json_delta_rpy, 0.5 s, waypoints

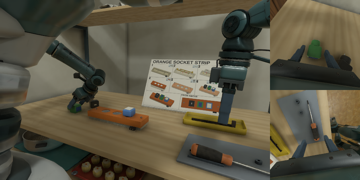R 292 -363 142, 1 6 -100, -97 24 1, 60. L 553 243 41, 15 70 -70, 98 -21 -1, 66. Base. Camera -140 -244 281, 95 25 -20, 25 -97 1

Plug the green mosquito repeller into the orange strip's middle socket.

{"right": {"position": {"x": 0.0, "y": 0.1, "z": 0.0}}, "left": {"position": {"x": -0.4, "y": 0.0, "z": -15.3}, "rotation": {"roll": -0.3, "pitch": -0.2, "yaw": 0.0}, "grip": 0.14}, "base": {"forward": -0.2, "left": -0.1, "turn_left": 0.0}}
